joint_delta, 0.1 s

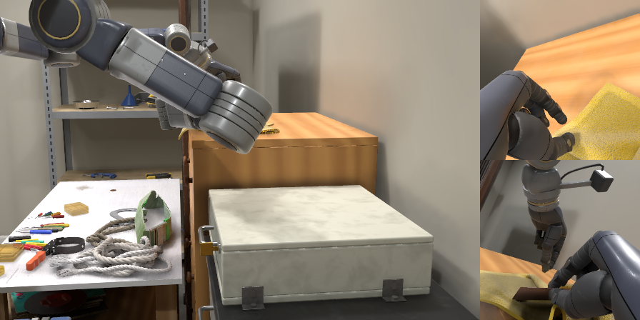R joints 54 59 -109 108 -46 -41 113, 561 -59 1105, 72 41 -56, 59 5 80, 0, tips 13 41 124, 19 49 125, 6 45 63, -10 43 56, -22 42 51. L joints 8 84 -80 52 57 -49 41, 720 -24 1108, 17 -18 -97, -96 21 -20, 4, tips 15 -33 124, 16 -60 125, 6 -43 75, -10 -40 66, -21 -39 60. Torso joints 675. Camera -420 -944 1236, 77 61 -19, 62 -79 0

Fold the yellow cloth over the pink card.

R500501500500501500500500t503514495i501486494m500500500r500500500l500500500 L547486473576412494658500t500500500i500499500m500500499r500500500l499500500
